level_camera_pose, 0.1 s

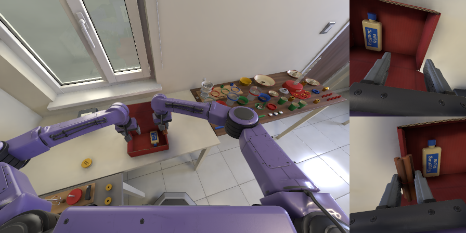R -67 592 385, 1 100 0, -96 1 -29, 29. L -242 579 340, -2 99 14, -97 1 -22, 65. Base. Head 0 52. Camera 723, 0 78 62, 100 0 0
R483648346501600500404501471029 L440645335498599514403501478065 B500500500 E500500

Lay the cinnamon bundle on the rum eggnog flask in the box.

R469654343500600500403500477023 L422642331496598517403500478078
